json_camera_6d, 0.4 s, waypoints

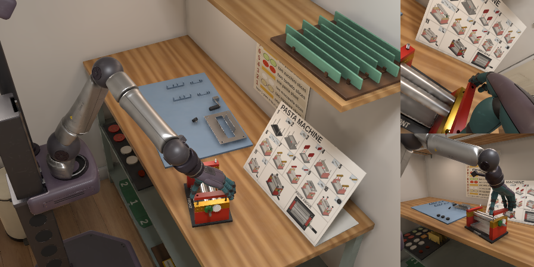R 36 194 1537, -2 77 63, 98 -10 15, 96, tips 15 -16 121, 21 111 121, 4 111 123, -12 105 122, -28 103 103. Base. Camera 1290, -1 -76 -65
{"arm": {"position": [0.036, 0.194, 1.537], "rotation": [-0.174, -0.627, 0.760, 0.985, -0.097, 0.145], "gripper": 0.096, "thumb": [0.015, -0.016, 0.121], "index": [0.021, 0.111, 0.121], "middle": [0.004, 0.111, 0.123], "ring": [-0.012, 0.105, 0.122], "little": [-0.028, 0.103, 0.103]}, "base": [0.000, 0.000, 0.000]}

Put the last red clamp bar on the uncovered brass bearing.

{"arm": {"position": [0.037, 0.210, 1.550], "rotation": [-0.174, -0.627, 0.759, 0.985, -0.103, 0.140], "gripper": 0.096, "thumb": [0.014, -0.004, 0.124], "index": [0.021, 0.098, 0.125], "middle": [0.004, 0.107, 0.124], "ring": [-0.012, 0.105, 0.122], "little": [-0.028, 0.103, 0.103]}, "base": [0.000, 0.000, 0.000]}
